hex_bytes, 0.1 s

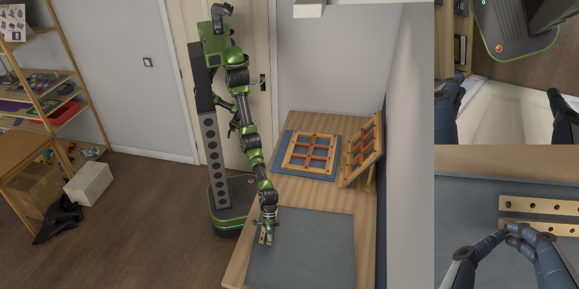R 86 1381 1008, 0 100 1, 12 -1 99, 0, tips 0 -9 144, 12 8 147, -12 4 145. L -40 1521 2087, 7 100 -2, -96 7 27, 126, tips 0 75 145, 12 -74 147, -12 -74 147. Base. Camera 2205, -8 60 80, 99 13 0

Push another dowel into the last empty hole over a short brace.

801807791800800800FFF8008008008008008008007EF7F8800800800800800800000800800800800800800800800800800800800
